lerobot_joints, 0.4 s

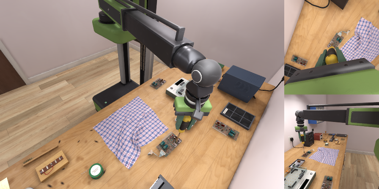R joints -72 363 0 -90 -153, 318 841 178, 0 0 -100, 71 -71 0, 33. Torso joints 694. Camera 654 931 646, -51 -49 -70, -71 70 3
{"j1.pos": -72.3, "j2.pos": 363.1, "j3.pos": 0.1, "j4.pos": -90.2, "j5.pos": -152.8, "grip.pos": 30, "t1.pos": 694.5}

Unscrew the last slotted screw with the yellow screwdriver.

{"j1.pos": -72.2, "j2.pos": 359.4, "j3.pos": 0.3, "j4.pos": -90.0, "j5.pos": -99.0, "grip.pos": 21, "t1.pos": 694.5}
